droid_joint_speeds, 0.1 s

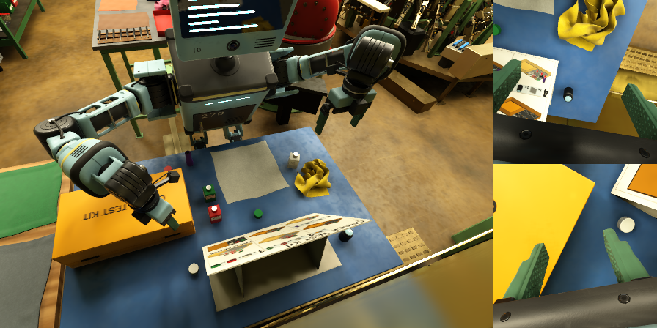R joints 132 53 -89 94 -75 94 -87, 534 -289 163, 1 16 -99, 77 63 11, 61. L joints 162 41 -100 90 123 -108 51, 470 240 339, 0 0 -100, 0 100 0, 110. Torso joints 375. Base. Camera 864 -199 812, -56 24 -80, 32 95 6

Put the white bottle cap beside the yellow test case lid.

[-0.05, -0.13, -0.05, -0.54, 0.18, -0.03, 0.15, 0.45, 0.01, 0.00, 0.01, -0.01, 0.01, -0.01, 0.00, 0.00, -0.005, 0.000, 0.000, 0.00]
